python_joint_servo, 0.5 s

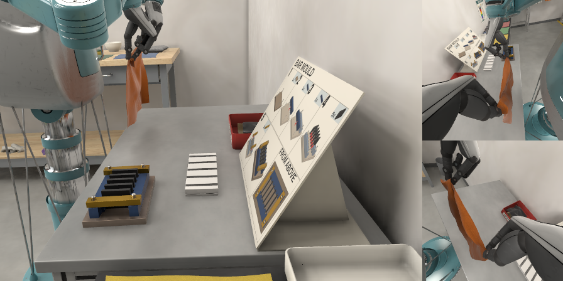R joints 66 43 -58 140 76 -99 68, 292 -117 264, -43 1 -90, 84 38 -40, 0, tips 16 36 124, 17 50 125, 6 45 63. L joints 88 49 -81 133 94 -68 38, 292 88 283, -43 0 -90, -56 78 27, 0, tips 16 -40 125, 16 -53 126, 6 -45 63. Torso joints 372. Base. Camera 508 -1170 383, 0 94 -34, 100 -1 -3
right.servo_j([1.158, 0.751, -1.009, 2.435, 1.330, -1.733, 1.191])
right.gripper.move(0.000)
right.move_thumb(0.016, 0.036, 0.124)
right.move_index(0.017, 0.050, 0.125)
right.move_middle(0.006, 0.045, 0.063)
left.servo_j([1.543, 0.860, -1.408, 2.316, 1.640, -1.193, 0.656])
left.gripper.move(0.000)
left.move_thumb(0.016, -0.040, 0.125)
left.move_index(0.016, -0.053, 0.126)
left.move_middle(0.006, -0.045, 0.063)
torso.move(0.372)
base.move(0.000, 0.000, 0.000)

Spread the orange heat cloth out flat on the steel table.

right.servo_j([1.159, 0.750, -1.009, 2.437, 1.339, -1.739, 1.197])
right.move_thumb(0.020, 0.070, 0.108)
right.move_index(0.024, 0.017, 0.105)
left.servo_j([1.539, 0.858, -1.407, 2.316, 1.646, -1.191, 0.655])
left.move_thumb(0.019, -0.075, 0.108)
left.move_index(0.024, -0.018, 0.107)
left.move_middle(0.006, -0.044, 0.063)
